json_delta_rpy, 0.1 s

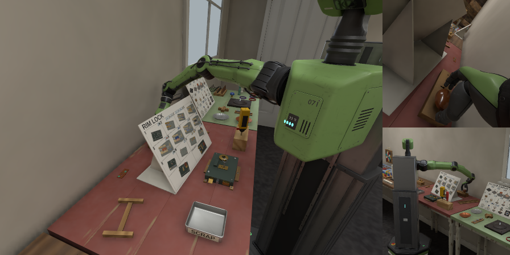R 300 -642 77, 0 0 -100, 73 68 0, 66, tips 15 6 124, 24 87 125, 7 87 126, -10 40 66. Base. Camera 572 261 550, -40 -80 -45, -90 43 3

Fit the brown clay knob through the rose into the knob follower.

{"arm": {"position": {"x": -1.3, "y": -1.4, "z": -0.4}, "grip": 0.61, "thumb": {"thumb_x": -0.1, "thumb_y": 5.4, "thumb_z": 0.0}, "index": {"index_x": 0.0, "index_y": -5.2, "index_z": 0.0}, "middle": {"middle_x": 0.0, "middle_y": -5.2, "middle_z": 0.0}}}
